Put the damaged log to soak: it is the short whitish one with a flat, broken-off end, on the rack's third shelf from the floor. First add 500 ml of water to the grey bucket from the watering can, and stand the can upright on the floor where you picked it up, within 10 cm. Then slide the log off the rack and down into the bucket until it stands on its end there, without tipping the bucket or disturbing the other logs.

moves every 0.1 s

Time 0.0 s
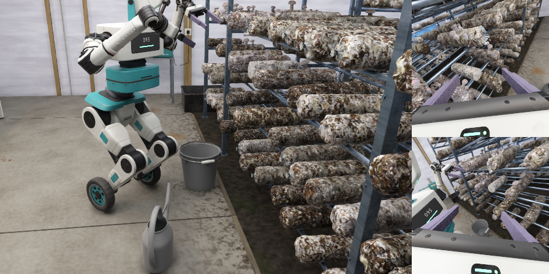C521 R478534650539536585577538448128e392554604 L515529791573546449437515424128e443564853

hold
R500502500 L500502500
R500507500e500507500 L500507500e500507500
R500513500e500514500 L500513500e501514500
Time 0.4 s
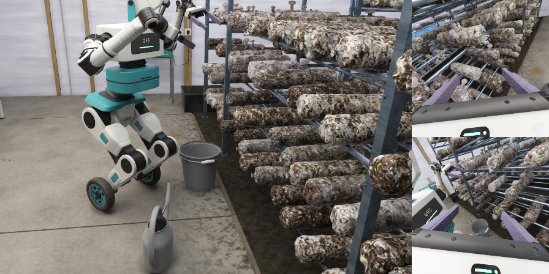C521 R478536650539536585576538448128e392555604 L514532790573546449437515424128e443566853

R500519500e500519500 L500519500e500519500
R500524500e499522500 L500524500e497523499
R500524500e498522500 L500524500e496523499
R500519500e500518500 L500519500e499519500
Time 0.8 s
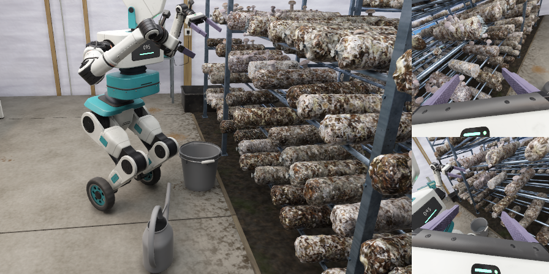C521 R478546650539536585577538448128e391565604 L515542790573546449437515424128e442575853

R500518500e500518500 L500517500e501518500
R500517500e500517500 L500517500e500517500
R500517500e500517500 L500517500e500517500
R500516500e500517500 L500517500e500516501
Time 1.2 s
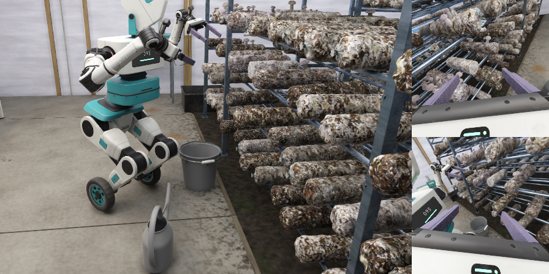C521 R478553650539536585577538448128e391572604 L515548790573546449437515424128e442583853

R500519500e500519500 L500519500e500519500
R500519500e500519500 L500518500e501518500
R500518500e500518500 L500517500e501517500
R500518500e500518500 L500518500e500518500
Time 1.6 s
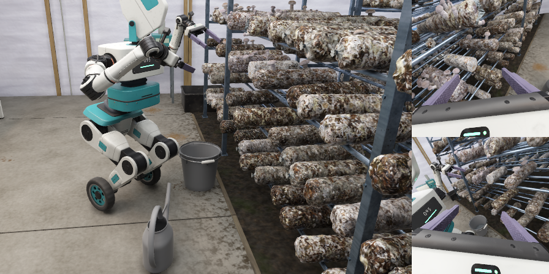C521 R478562650539536585577538448128e391581604 L515558790573546449437515424128e442591853

R500517500e500518500 L500518500e500518500
R500517500e501518500 L500517500e501517500
R500516500e501516500 L500516500e501516501
R500512500e502514500 L500512500e504512501
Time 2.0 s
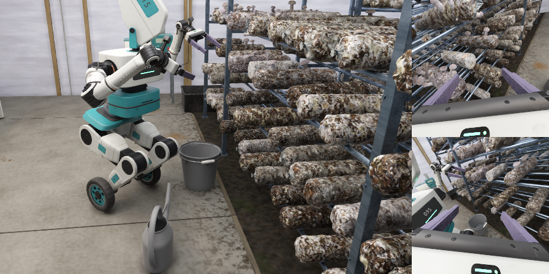C521 R478570650539536585576538448128e391589604 L515565791573546449437515423128e442599853

R500505500 Le504506501
hold
R500500500
hold
hold
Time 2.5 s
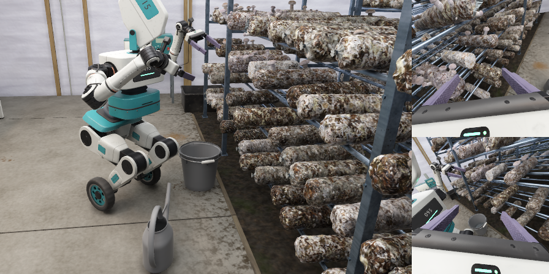C521 R478570650539536585577538448128e392590604 L515565790573546449437515424128e443601853

R498511497498499500500
R496523493495498499493
R494535488493497499500
R491544485491496499488
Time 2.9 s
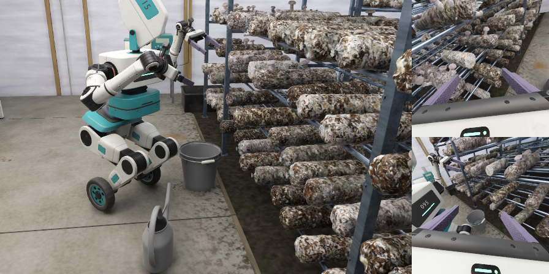C521 R476579647537541583578534448123e390593603 L515565790573546449437515424128e443601853

R491548484491496499500
R491548484490496499495
R491548484490495499500
R491548484490495499496
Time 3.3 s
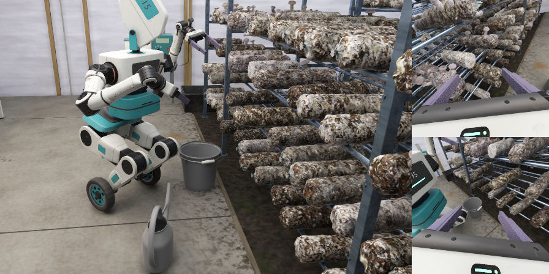C521 R473598641534551579582526449111e385599603 L515565790573546449437515424128e443601853

R491548484490495499500
R490548484490495499495
R491548483491495499500
R491548483491495500495
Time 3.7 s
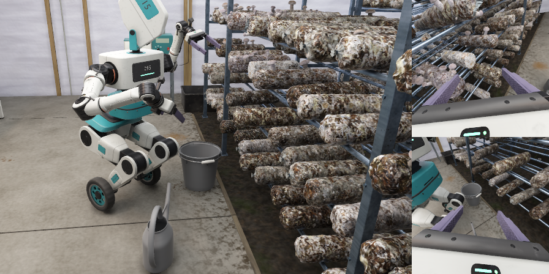C521 R468622633528562573587516453102e381603604 L515565790573546449437515424128e443601853

R491547484490495500500
R491547484490495499495
R491548483491494500500
R491547483491494500496
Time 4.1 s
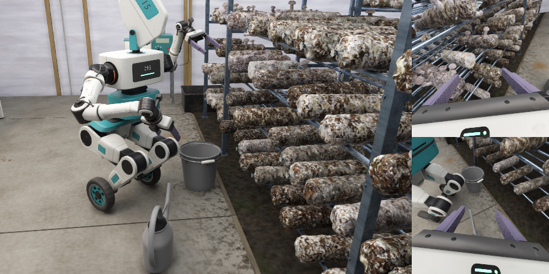C521 R464643625523572566591509459092e379607605 L515566790573546449437515424128e443601853

R491546484491494500500
R491547484491494500495
R491547483491494500500
R490548483491494501495
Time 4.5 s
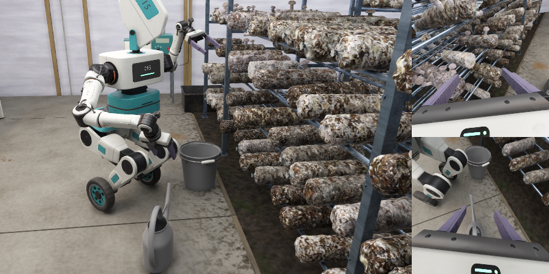C521 R460664618517580558594504467083e379612606 L515566790573546449437515424128e443601853

R491547483491494501500
R491547483491493500495
R491547483491493500500
R491547483491494501496
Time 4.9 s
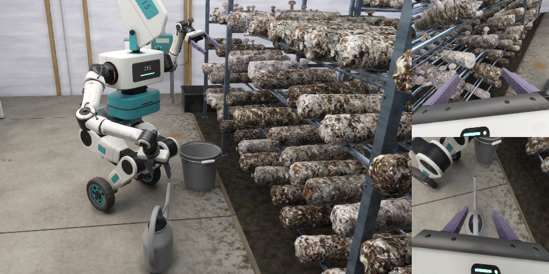C521 R456686610511587548597500477073e381616608 L515566790573546449437515424128e443601853

R491546483491494501500
R491545483492493501496
R492540486493494501500
R494532488494495501500
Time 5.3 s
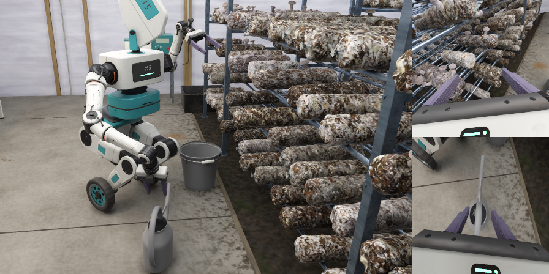C521 R452705603505592539599500487065e386621612 L515566790573546449437515424128e443601853

R495524490495496501500
R497517493496498500500
R499509497498499500500
hold
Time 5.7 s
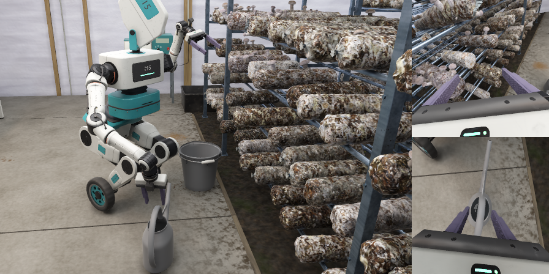C521 R451713600503594535600500491065e389623613 L515566790573546449437515424128e443601853

hold
hold
R500506502500500500497
R501513505500500500493
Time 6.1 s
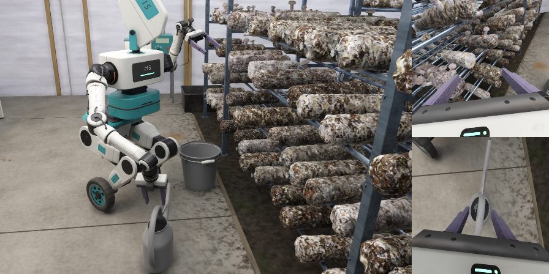C521 R451714600503594534600500491065e389623614 L515566790573546449437515424128e443601853

R502521509
R503525510499500500496
R502527511
R502527511
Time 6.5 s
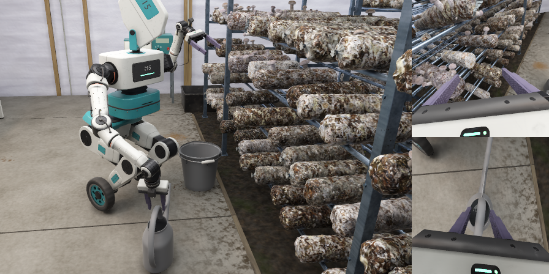C521 R452724605503594534600500491055e393628617 L515566790573546449437515424128e443601853

R502522509500501500500
R501515507
R501508503
R501503501500500500497
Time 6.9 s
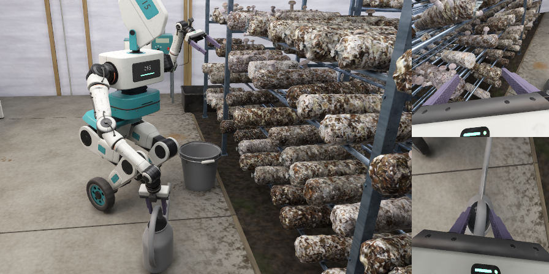C521 R452732608503594534600500490055e396631621 L515566790573546449437515424128e443601853

hold
R500499500500500500460
R500499500500500500460
R500500500500500500460
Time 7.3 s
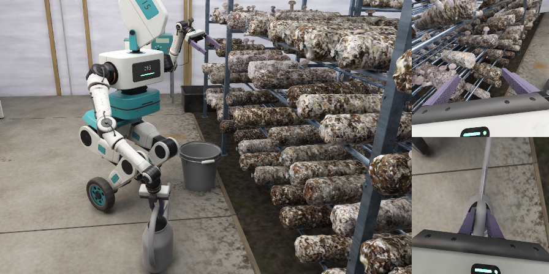C521 R452732608503594534600500490030e396631621 L515566790573546449437515424128e443601853

hold
hold
hold
R499494503500502500500
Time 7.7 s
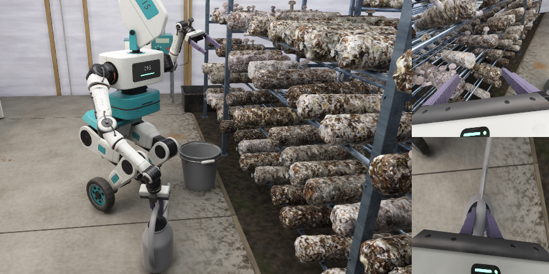C521 R453732608503594534600500491026e397630621 L515566790573546449437515424128e443601853

R498487507500505500500
R497485512500508499500
R498486515501511499500
R496487516501512499500
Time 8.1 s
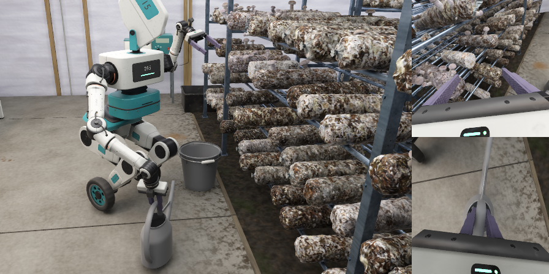C521 R451729613508594533598500478026e384630617 L515565790573546449437515424128e443601853

R494490517501512500500
R495496517501512500500
R496502517501510500500
R497506512501507500500
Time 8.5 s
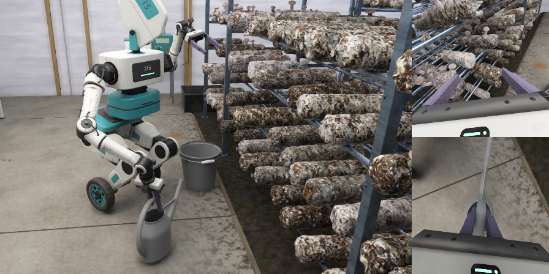C521 R448729621514594531592500461026e374630616 L515565790573546449437515424128e443601853

R498511505500504500524
R499507501
hold
hold
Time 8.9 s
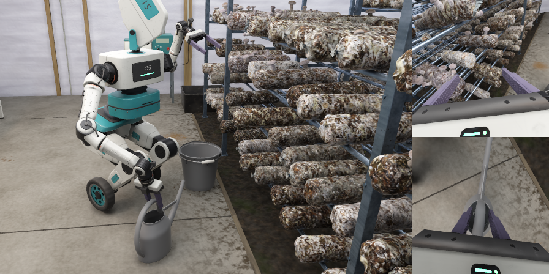C521 R448731622515594531590500457050e374632617 L515566790573546449437515424128e443601853

hold
hold
hold
hold
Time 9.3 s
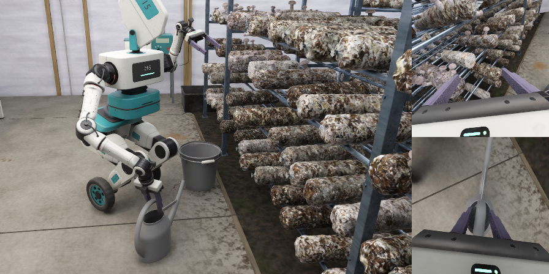C521 R448731622515594531591500458050e374632617 L515566790573546449437515424128e443601853

R498505496501500500497
R496510492502501499491
R494515488503500499500
R493518485503500499500
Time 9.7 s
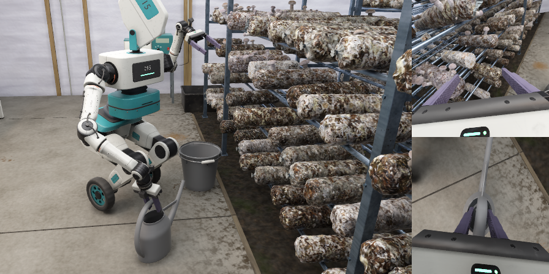C521 R446736619516593534590500457041e376633619 L515566790573546449437515424128e443601853

R495521490
R497523495500500500495
R498522496499500500500
R498519494498500500496
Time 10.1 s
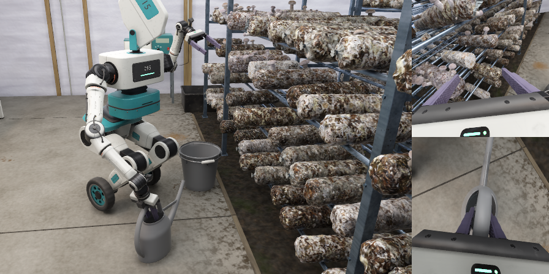C521 R444744616516592535590501457036e382637623 L515566790573546449437515424128e443601853

R496512490
R494505487
R496501491
R499500497
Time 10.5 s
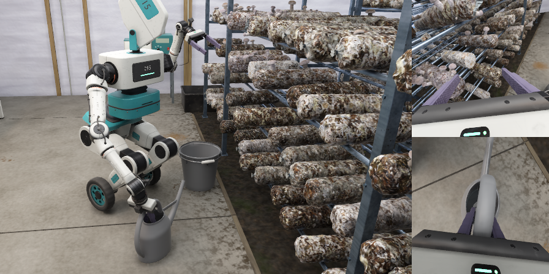C521 R442749612516593534590500457032e386638625 L515566790573546449437515424128e443601853

hold
R500500500500500500468
R500500500
hold
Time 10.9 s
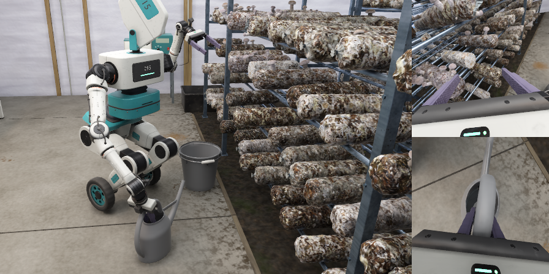C521 R442748612516593534590500457032e386638625 L515566790573546449437515424128e443601853

hold
hold
hold
hold
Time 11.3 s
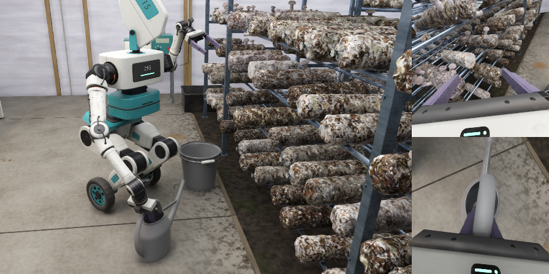C521 R442749611516593534590500457026e386638625 L515566790573546449437515424128e443601853

hold
R501498502498500501500
R503496506496500502500
R505494510494500503500
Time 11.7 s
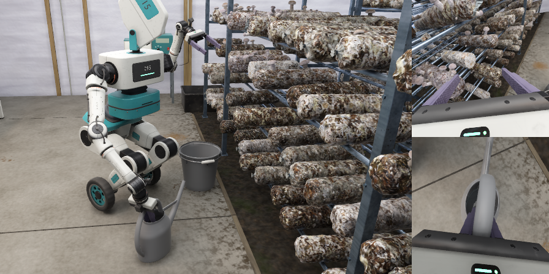C521 R443748613515594532590500457026e384638624 L515566790573546449437515424128e443601853

R507492513492500504500
R509490518490499504500
R511488521489499505500
R511487523489500505500
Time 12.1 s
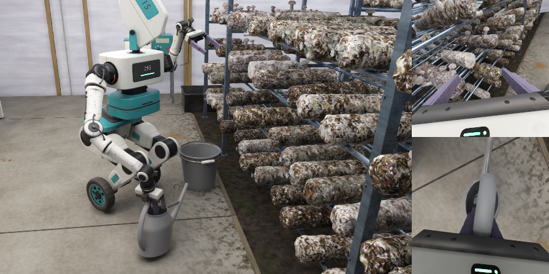C521 R446744620507598516590500457026e380635620 L515566790573546449437515424128e443601853

R512484522490500505500
R511475519492500504500
R512465516493499503500
R513456515496498501500
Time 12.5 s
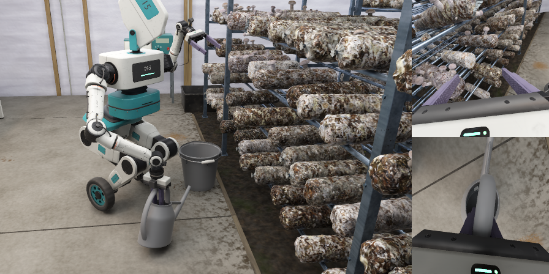C521 R450735629500600501591500458026e384633620 L515565790573546449437515424128e443601853

R515456517499496499500
R519460522500494499500
R523465528500493499500
R527467531500493497500
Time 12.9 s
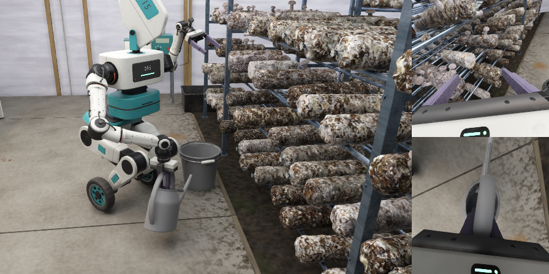C521 R458719638500600499594500465026e389630618 L515566790573546449437515424128e443601853

R527469531500492496500
R527470532499492496500
R528471533500492496500
R529472533500492495500
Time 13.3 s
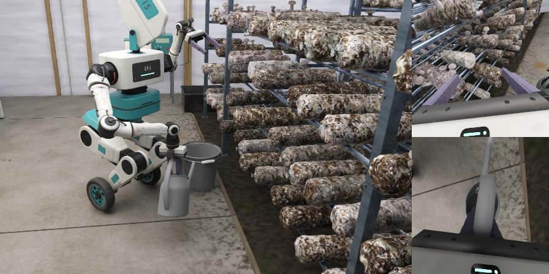C521 R470707653505600498597495477026e400629621 L515566790573546449437515424128e443601853

R530472534500491494500
R530473535499491493500
R530475535499491492500
R530476535500491491500
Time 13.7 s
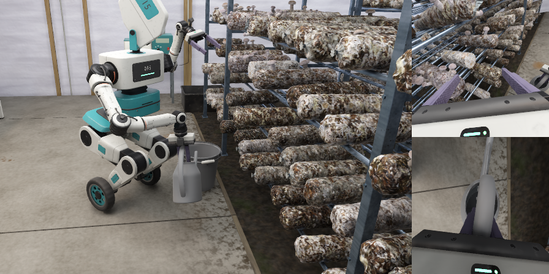C521 R483697668514599498599486490026e411628627 L515566790573546449437515423128e443601853

R531477535501492490500
R529479532500492490500
R525482528500493491500
R521485523500495491500
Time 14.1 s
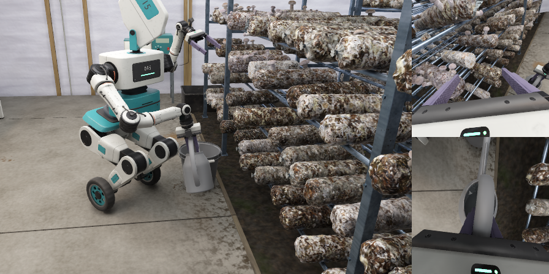C521 R494691681524597501597476501026e420626633 L515566790573546449437515424128e443601853

R517487520500495492500
R512489515501496495500
R509491510500498496500
R505493505500499497500
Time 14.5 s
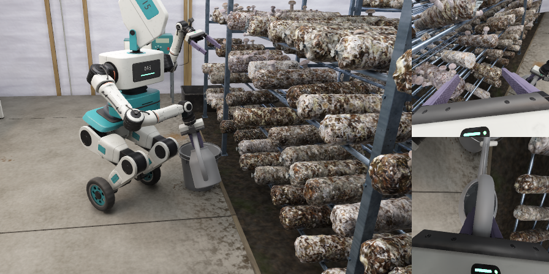C521 R501687689532595503594468507026e424626637 L515566790573546449437515424128e443601853

R502494501500499497500
hold
hold
hold
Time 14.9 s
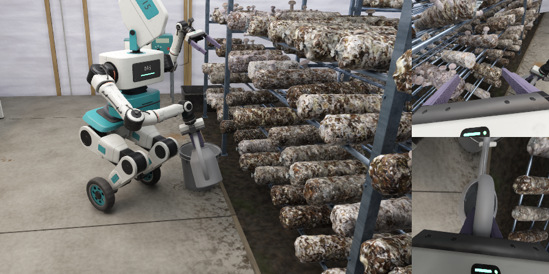C521 R501687690533594503594467508026e424625637 L515566790573546449437515424128e443601853

R497490504496502497500
R492484509492503497500
R488478514489504497500
R484475516486505497500
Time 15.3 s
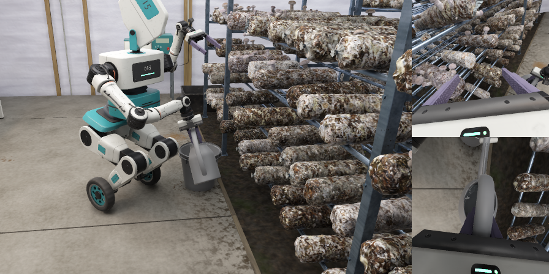C521 R499683692534594493594466508026e428624641 L515566790573546449437515423128e443601853

R483472518484505497500e529479525
R483472517485505497500e531470525
R486477513488504497500e525472522
R490483508490503497500e517478518
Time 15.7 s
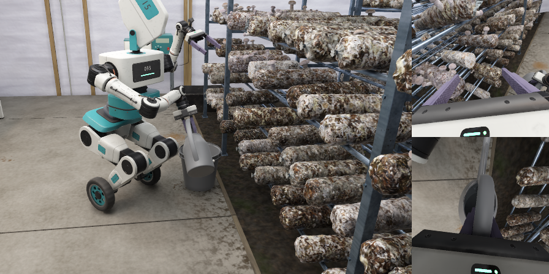C521 R490672700534588467594467507026e440614652 L515566790573546449437515423128e443601853

R495489503494501497500e509487511
Re504494504
R500496500498500498500
R500496499497500498500
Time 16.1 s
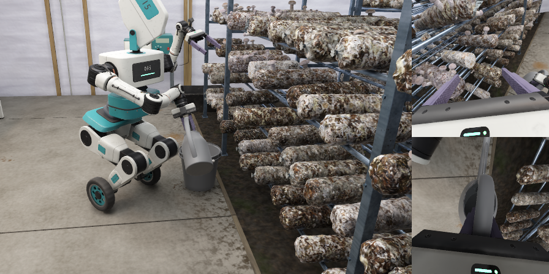C521 R489671701534587464594466507026e442611654 L515566790573546449437515424128e443601853

R500496500496500498500
hold
hold
hold
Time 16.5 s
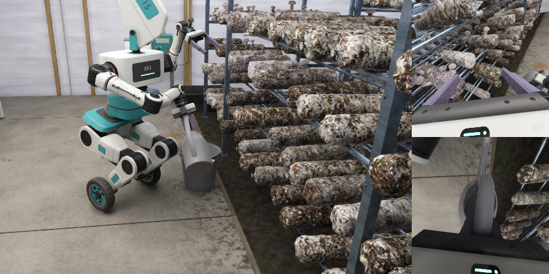C521 R489671701534586463594466508026e442611655 L515566790573546449437515424128e443601853

R500495499497500498500
hold
hold
hold
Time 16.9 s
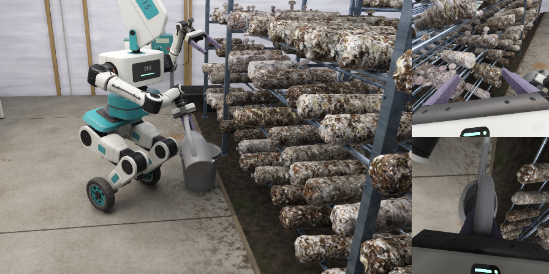C521 R489671701534586462594466508026e442611655 L515566790573546449437515424128e443601853

hold
hold
hold
hold
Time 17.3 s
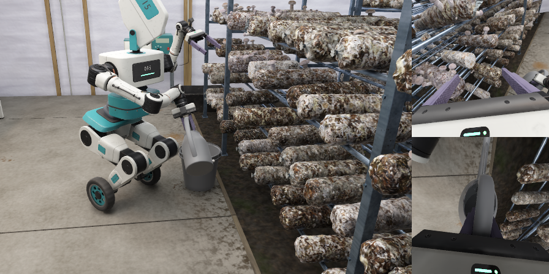C521 R489671701534586462594466508026e442611655 L515566790573546449437515424128e443601853

hold
hold
hold
hold
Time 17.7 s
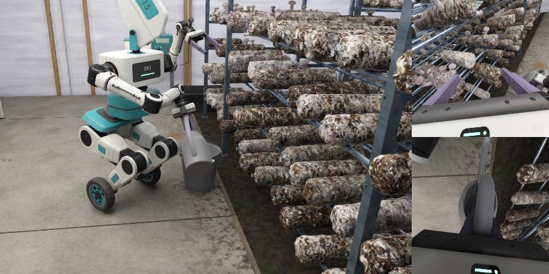C521 R489671701534586462594466508026e442611655 L515566790573546449437515424128e443601853

hold
hold
hold
hold
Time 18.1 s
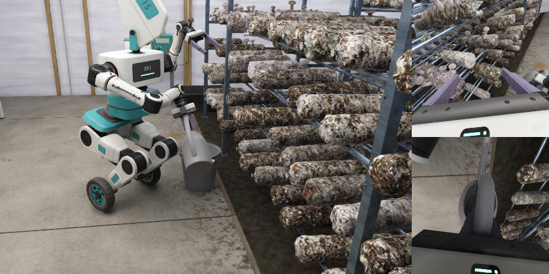C521 R489671701535586462594466508026e442611655 L515566790573546449437515424128e443601853

hold
hold
hold
hold
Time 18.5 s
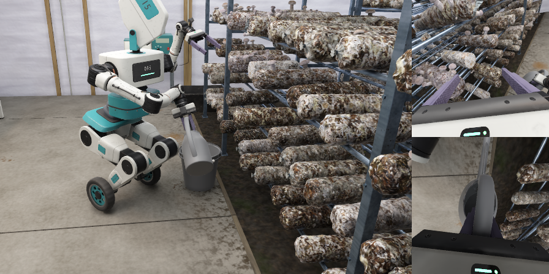C521 R489671701535586462594466508026e442611655 L515566790573546449437515424128e443601853

hold
hold
hold
hold
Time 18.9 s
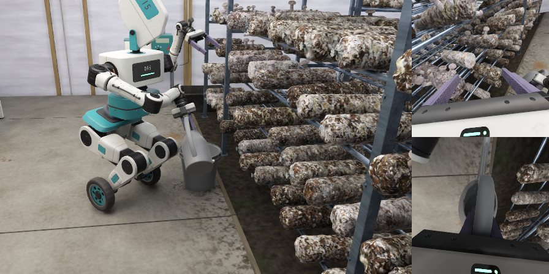C521 R489671701535586462594466508026e442611655 L515566790573546449437515424128e443601853

hold
hold
hold
hold
